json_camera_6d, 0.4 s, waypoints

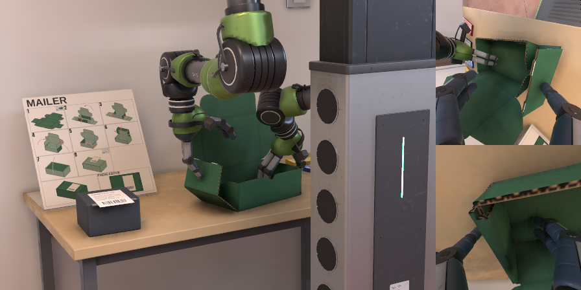R 165 98 1853, -12 91 41, -83 13 -54, 84, tips 0 -52 146, 12 48 147, -12 51 146. L -9 19 1688, 52 64 57, -56 76 -34, 107, tips 0 63 145, 12 -60 147, -12 -60 147. Base. Camera 492, -3 -98 -20
{"right": {"position": [0.165, 0.098, 1.853], "rotation": [0.542, 0.404, -0.737, -0.831, 0.128, -0.541], "gripper": 0.084, "thumb": [0.000, -0.052, 0.146], "index": [0.012, 0.048, 0.147], "middle": [-0.012, 0.051, 0.146]}, "left": {"position": [-0.009, 0.019, 1.688], "rotation": [0.643, 0.143, -0.752, -0.562, 0.756, -0.337], "gripper": 0.107, "thumb": [0.000, 0.063, 0.145], "index": [0.012, -0.060, 0.147], "middle": [-0.012, -0.060, 0.147]}, "base": [0.000, 0.000, 0.000]}

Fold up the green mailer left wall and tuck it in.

{"right": {"position": [0.165, 0.111, 1.855], "rotation": [0.542, 0.409, -0.734, -0.836, 0.169, -0.523], "gripper": 0.094, "thumb": [0.000, -0.052, 0.146], "index": [0.012, 0.068, 0.146], "middle": [-0.012, 0.050, 0.146]}, "left": {"position": [-0.035, 0.035, 1.671], "rotation": [0.641, 0.143, -0.754, -0.503, 0.821, -0.271], "gripper": 0.105, "thumb": [0.000, 0.062, 0.145], "index": [0.012, -0.061, 0.147], "middle": [-0.012, -0.060, 0.147]}, "base": [0.000, 0.000, 0.000]}
